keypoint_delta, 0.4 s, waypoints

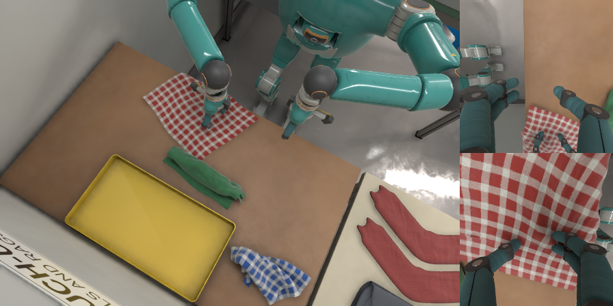R 7 852 408, 0 100 -1, 49 1 87, 50, tips 0 -34 145, 12 33 147, -12 33 147. L 233 776 350, -1 100 0, -50 -1 -87, 55, tips 0 37 145, 12 -36 146, -12 -36 147. Base. Camera 1669, 6 95 32, 100 -7 0

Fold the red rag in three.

R538502478498500496502500504t500500500i500501500m500501500 L500500499500500501500499501t500500500i500500500m500500500 B500500500
